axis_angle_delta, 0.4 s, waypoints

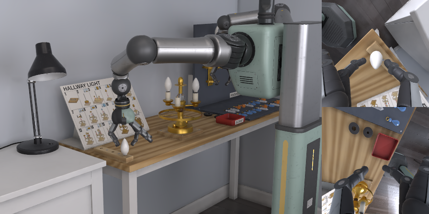R 481 -334 215, 0 -1 -100, -92 -39 0, 33, tips 0 -26 145, 23 103 129, 0 24 146, -23 100 132. L 427 420 77, 1 -7 -100, 72 69 -4, 43, tips 0 31 145, 23 -103 129, 0 -30 146, -23 -101 130. Base. Camera -858 1639 630, 65 -73 -23, -75 -67 0

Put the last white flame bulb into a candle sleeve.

right position: -0.1 0.0 -0.1; rotation: 0.90 0.42 -0.09 0.1; gripper: 3.3; thumb: 0.0 0.0 0.0; index: 0.0 0.0 0.0; middle: 0.0 0.0 0.0; ring: 0.0 0.3 -0.3
left position: 0.0 0.0 -1.1; rotation: -0.21 -0.97 0.10 0.2; gripper: 4.3; thumb: 0.0 0.0 0.0; index: 0.0 0.1 0.0; middle: 0.0 0.0 -0.1; ring: 0.0 -0.1 -0.1
base: 0.0 0.0 0.0
